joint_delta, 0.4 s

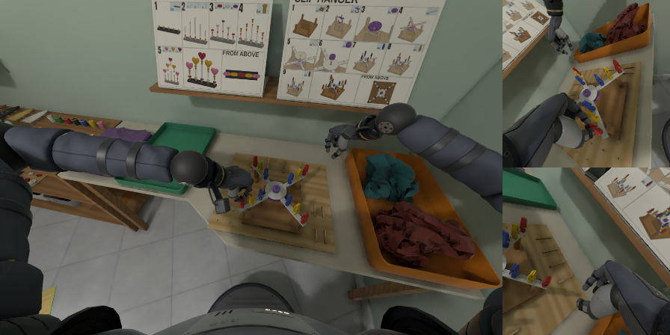R joints 66 64 -62 107 68 -64 23, 564 -287 221, 0 0 -100, 95 32 0, 8, tips 15 31 125, 16 63 126, 6 44 74, -10 40 66, -21 39 60. L joints 96 41 -108 131 58 -48 47, 400 30 184, 0 0 -100, -56 83 -1, 0, tips 15 -37 124, 16 -57 126, 6 -45 63, -10 -43 56, -22 -41 51. Torso joints 708. Base. Head 0 49. Camera 128 0 637, 66 0 -75, 0 -100 0

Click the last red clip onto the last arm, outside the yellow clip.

R500500500499500500499499t500500500i500500500m500500500r500500500l500500500 L476513497505457512510501t502486495i502514494m500501500r500501500l501501500 B500500500
